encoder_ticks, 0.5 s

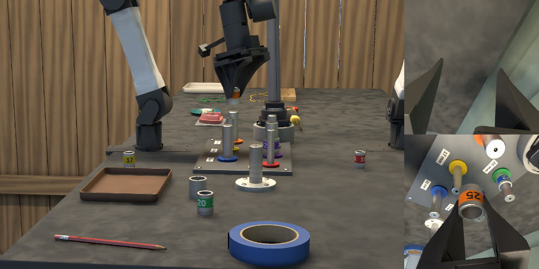R joints 78 -19 116 71 98 33, 102 -104 138, 18 18 -97, -70 71 0, 31. L joints 0 25 76 79 90 2, 397 296 112, -1 -1 -100, -3 100 -1, 75. Camera 1617 -162 349, -98 -1 -20, -1 100 0
2937,1832,3363,2857,3163,2422,31,2051,2333,2915,2952,3067,2070,75

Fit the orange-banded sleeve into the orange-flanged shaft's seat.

3102,1832,3402,2843,3197,2585,21,2051,2333,2915,2952,3067,2070,75
